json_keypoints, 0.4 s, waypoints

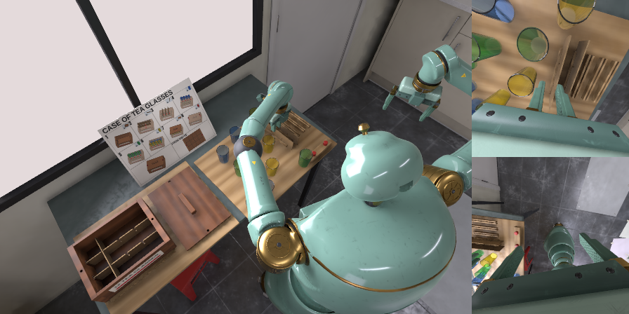R 338 -356 319, 1 0 -100, -74 -67 -1, 110. L 583 -7 116, 1 0 -100, 36 -93 0, 22. Base. Camera -55 369 1066, 50 -14 -85, -35 -94 -5
{"right": {"points": [336.8, -356.4, 439.0, 386.4, -312.7, 319.6, 290.2, -400.2, 318.5]}, "left": {"points": [582.6, -6.9, 235.8, 590.9, -26.7, 115.8, 575.7, 12.4, 115.7]}, "base": [0.0, 0.0, 0.000]}

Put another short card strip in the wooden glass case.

{"right": {"points": [340.0, -362.4, 436.4, 388.5, -317.2, 317.1, 293.3, -405.7, 315.8]}, "left": {"points": [584.6, -11.2, 234.2, 592.7, -30.6, 114.3, 577.6, 8.5, 114.2]}, "base": [16.7, -47.3, -0.002]}
